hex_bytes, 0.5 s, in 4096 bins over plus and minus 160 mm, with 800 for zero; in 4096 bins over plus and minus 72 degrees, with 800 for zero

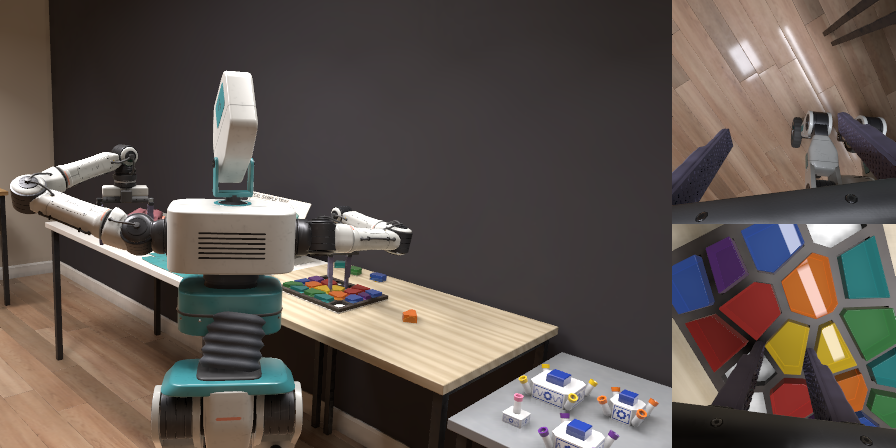R 42 621 2062, 0 100 0, -97 0 -22, 47. L -623 429 1789, 0 100 0, 92 0 40, 128. Base. Camera 656, 1 19 98, 100 -5 0

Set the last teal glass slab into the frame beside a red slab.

8017F377280080080083C800800800800800800000800800800
